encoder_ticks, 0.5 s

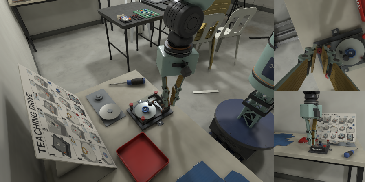R joints 10 47 101 0 32 106, 812 -135 855, 0 0 -100, 90 -44 0, 15. Torso joints 130. Base. Camera 1180 197 1360, -39 -62 -68, -84 55 -3
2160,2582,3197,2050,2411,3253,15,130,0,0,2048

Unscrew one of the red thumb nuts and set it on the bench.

2160,2582,3199,2050,2409,2712,8,130,0,0,2048
